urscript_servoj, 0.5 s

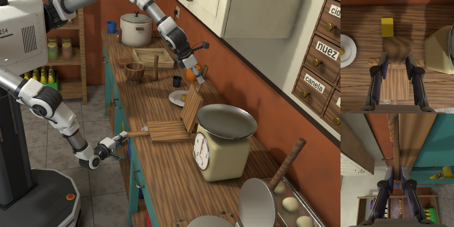R joints 66 -21 46 110 -75 -74, 519 185 846, 8 100 1, 0 1 -100, 12. L joints 126 9 73 129 30 -108, 757 407 1141, 44 37 -82, 65 -76 1, 32. Torso joints 785. Camera 1195 -795 1754, -35 76 -54, 87 48 10
servoj([1.1484, -0.3591, 0.8039, 1.9125, -1.3085, -1.2832]) # right
rq_move(224) # right
servoj([2.1950, 0.1546, 1.2775, 2.2589, 0.5240, -1.8849]) # left
rq_move(170) # left
set_torso([0.785])

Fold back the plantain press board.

servoj([1.1442, -0.3582, 0.7970, 1.9115, -1.3015, -1.2770]) # right
rq_move(255) # right
servoj([2.1532, 0.1665, 1.1981, 2.2962, 0.5389, -1.9454]) # left
rq_move(174) # left
